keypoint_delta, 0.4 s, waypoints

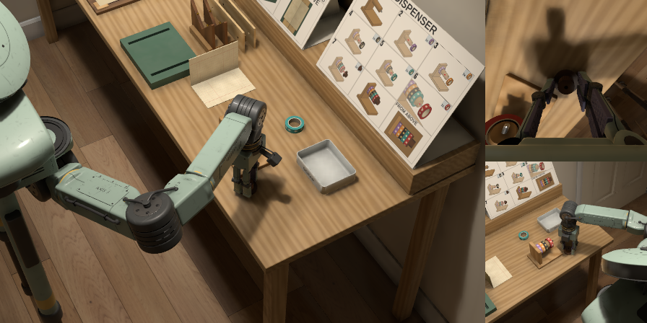R 1 1545 1243, 0 100 0, -50 0 -86, 40. Base. Camera 1571, -1 76 65, 100 1 0

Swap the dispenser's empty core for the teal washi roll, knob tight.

R500486500511499521489501483 B500500500
